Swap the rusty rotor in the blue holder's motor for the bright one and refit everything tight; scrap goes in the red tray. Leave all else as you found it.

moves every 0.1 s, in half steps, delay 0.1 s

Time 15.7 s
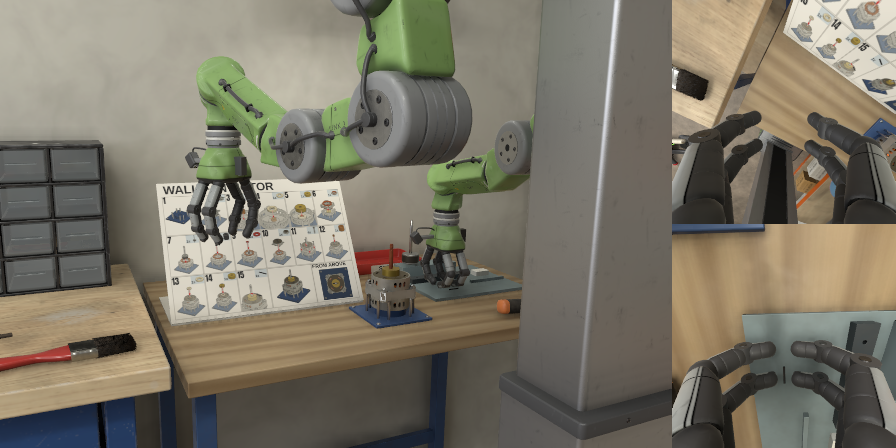C510 R566595589500600500459500591014t518485631i518515630m482515630r482485631e589513518 L454551509500600500559500580051t518533647i518467647m482467647r482533647e498509449

R501442498
R501460496
R501478498
hold
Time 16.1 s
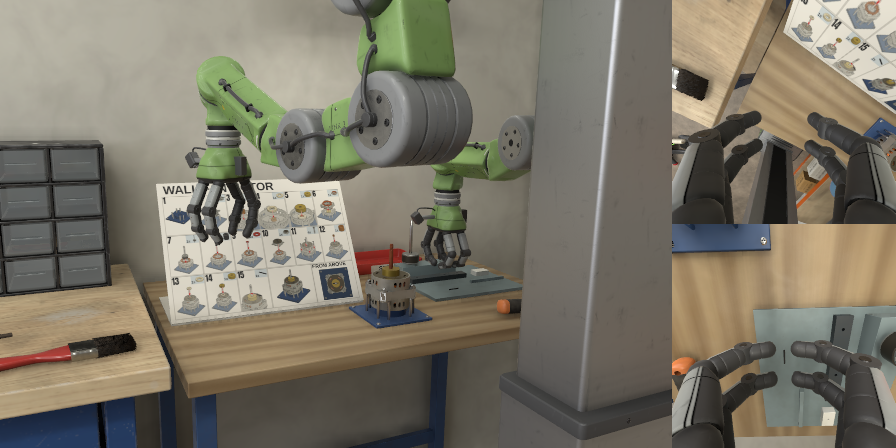C510 R566586589500600500459500591014t518485631i518515630m482515630r482485631e590511516 L454551509500600500559500580051t518533647i518467647m482467647r482533647e498509449

hold
hold
hold
Rt500493506i500507506m500506506r500493506
Rt500476515i500525516m500524516r500475515
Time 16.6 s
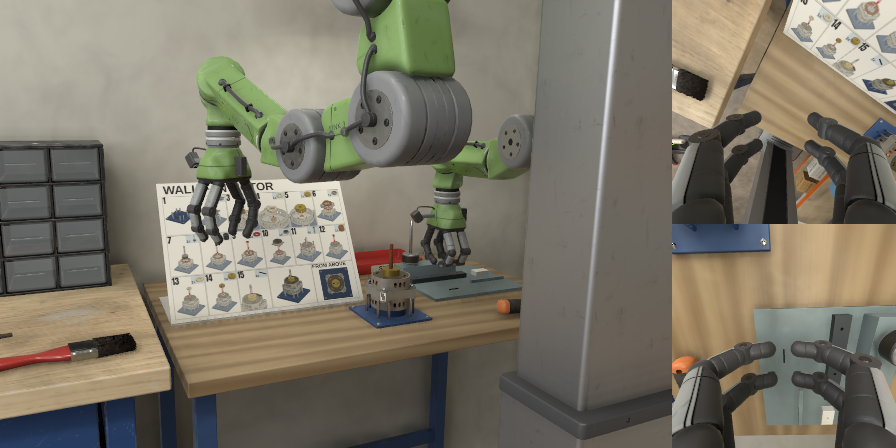C510 R566586589500600500459500591015t518485631i518515631m482516631r482485631e590510516 L454551509500600500559500580051t518533647i518467647m482467647r482533647e498509449

Rt500458517i500540517m500540517r500460517
Rt500455510i500546510m500546510r500454510
Rt500465501i500537501m500536501r500464501
hold
